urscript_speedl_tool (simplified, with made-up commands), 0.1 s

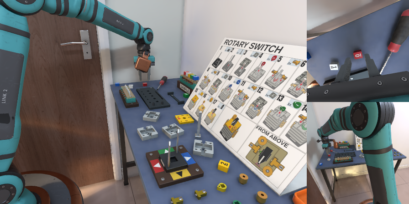R -51 292 998, 0 100 0, 98 0 17, 35. Camera 1119, 0 40 91, 100 0 0

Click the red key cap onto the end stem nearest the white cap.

speedl(in_tool([0.002, 0.001, 0.044, 0.01, -0.01, 0.04]), a=5)
rq_move(173)
